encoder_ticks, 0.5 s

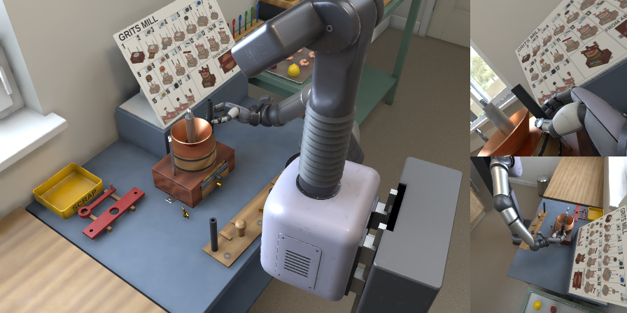R joints 55 74 72 55 54 -69 -53, 479 -431 930, 43 90 0, 90 -43 1, 12, tips 14 26 105, 20 51 105, 6 51 105, -8 36 47. Torso joints 817. Base. Camera -55 506 1795, 32 -65 -69, -90 -44 -1
2669,2894,2863,2678,2658,1265,1447,12,14,26,105,20,51,105,6,51,105,-8,36,47,817,0,0,2048

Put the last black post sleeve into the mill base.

2662,2884,2861,2665,2663,1258,1447,24,13,20,104,20,57,105,6,58,105,-8,35,49,817,0,0,2048
